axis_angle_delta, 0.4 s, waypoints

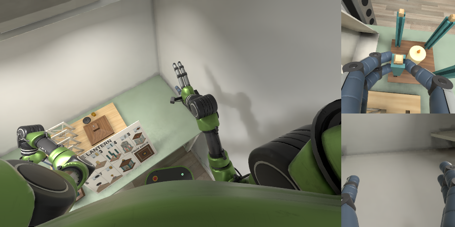R 529 -100 445, 96 25 -8, 7 2 100, 126, tips 0 -75 146, 12 74 147, -12 74 147. L 217 593 181, -63 -34 -69, -47 88 0, 14, tips 0 16 145, 12 -16 146, -12 -15 147. Base. Head -8 64. Camera 94 -7 977, 43 -6 -90, -14 -99 0

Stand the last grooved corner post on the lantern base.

right position: 0.0 -0.1 0.0; rotation: -0.07 0.78 0.63 0.7; thumb: 0.0 0.0 0.0; index: 0.0 0.0 0.0; middle: 0.0 0.0 0.0
left position: 0.1 0.0 -0.9; rotation: -0.19 -0.92 0.36 2.0; gripper: 0.0; thumb: 0.0 -1.2 -0.5; index: 0.0 0.9 -0.3; middle: 0.0 1.3 -0.6
base: 0.0 0.0 0.0
head: 0.0 -0.2
